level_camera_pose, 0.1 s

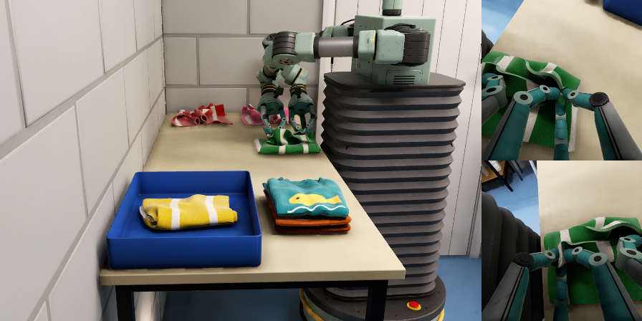R 227 444 1665, 9 71 -70, -74 52 43, 5, tips 0 -10 145, 8 5 142, -11 5 141. L 111 443 1657, 3 71 -70, -65 -52 -55, 5, tips 0 9 144, 11 -5 142, -8 -7 142. Base. Camera 506, 0 31 95, 100 -1 0
R557611666509571430426552543005t500500500i500500500m500500500 L528611664503571430435448445005t500500500i500500500m500500500 B500500500

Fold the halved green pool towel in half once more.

R557611667509571430426552543003t500508493i488493491m513494493 L528611664503571430435448445003t500493494i487506492m511508493
